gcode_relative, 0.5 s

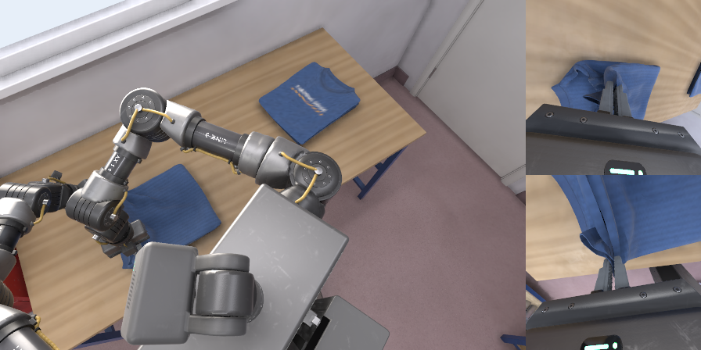R 421 79 126, -5 13 -99, -40 -91 -10, 6. L 620 5 124, -5 -46 -88, -42 -79 44, 4. Base. Camera 8 -13 1021, 25 -33 -91, -82 -57 -2

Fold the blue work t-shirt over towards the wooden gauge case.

T1 G91 G1 X11.8 Y26.0 Z-52.7 A0.5 B0.4 C0.0 S6.6
T2 G91 G1 X11.3 Y26.8 Z-52.2 A-1.2 B-0.9 C0.0 S0.0
